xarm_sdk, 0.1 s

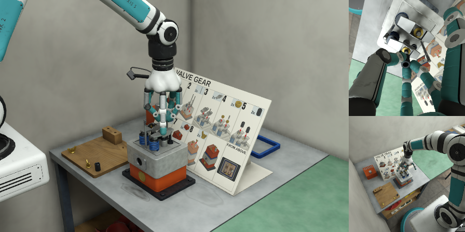R 563 -31 224, 0 0 -100, 92 -39 0, 12, tips 0 -15 147, 89 -29 145, 7 11 147, -9 12 147, -89 -29 145. Base. Camera -161 -920 755, 59 69 -42, 75 -66 -1
arm.set_servo_cartesian([562.8, -31.3, 223.5, -180.0, -0.2, 66.7])
arm.set_gripper_position(67)
arm.move_thumb(0.0, -15.1, 146.5)
arm.move_index(89.4, -29.1, 145.3)
arm.move_middle(7.1, 10.6, 147.3)
arm.move_ring(-8.8, 11.8, 146.6)
arm.move_little(-89.2, -28.6, 145.5)
base.move(0.0, 0.0, 0.0)

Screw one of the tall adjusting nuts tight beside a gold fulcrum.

arm.set_servo_cartesian([563.8, -30.1, 221.1, -180.0, -0.2, 66.7])
arm.set_gripper_position(0)
arm.move_thumb(0.0, -6.5, 141.8)
arm.move_index(90.0, -29.6, 144.8)
arm.move_middle(2.3, 2.7, 142.6)
arm.move_ring(-4.0, 5.8, 142.7)
arm.move_little(-89.5, -29.1, 145.0)
base.move(0.1, 0.0, 0.0)
